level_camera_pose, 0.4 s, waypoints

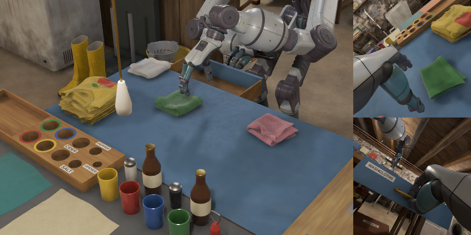R 217 1084 2025, -57 50 -65, -33 -87 -37, 6, tips 22 47 152, 30 73 154, 5 74 154. L 48 889 1571, 1 100 0, 71 0 71, 110, tips 21 7 153, 30 -123 155, 6 -123 154. Base. Camera 1805, -2 55 84, 100 3 0
R554771756443550435467413463006t500500500i500500500m500500500 L512722643501600500571500571110t500500500i500500500m500500500 B500500500

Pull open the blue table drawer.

R557771759443550435467413462000t502520492i500485494m501492497 Lt501499501i500501500
